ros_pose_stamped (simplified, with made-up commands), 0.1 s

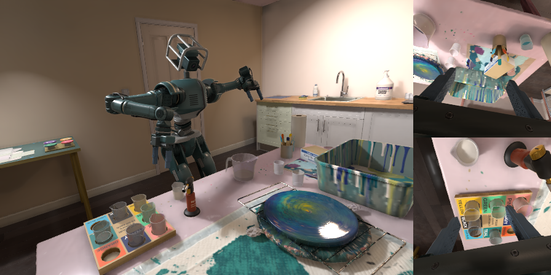R 348 -543 206, 0 -24 -97, 100 -7 2, 78. L 408 246 389, 49 -13 -86, 26 97 0, 87. Base. Camera 1042 -1072 539, -61 74 -26, 78 62 -7
right_pose: {position: {x: 0.3482, y: -0.5429, z: 0.2064}, orientation: {x: 0.725, y: 0.677, z: -0.083, w: 0.091}}
right_gripper: {position: 0.0781}
left_pose: {position: {x: 0.4079, y: 0.2457, z: 0.3891}, orientation: {x: 0.125, y: 0.957, z: -0.033, w: 0.260}}
left_gripper: {position: 0.0868}
base: {forward: 0.0000, left: 0.0000, turn_left: 0.000}

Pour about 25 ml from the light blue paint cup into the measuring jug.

right_pose: {position: {x: 0.3714, y: -0.4929, z: 0.2262}, orientation: {x: 0.625, y: 0.766, z: -0.088, w: 0.126}}
right_gripper: {position: 0.0811}
left_pose: {position: {x: 0.4080, y: 0.2458, z: 0.3890}, orientation: {x: 0.125, y: 0.957, z: -0.033, w: 0.260}}
base: {forward: 0.0001, left: 0.0002, turn_left: 0.000}
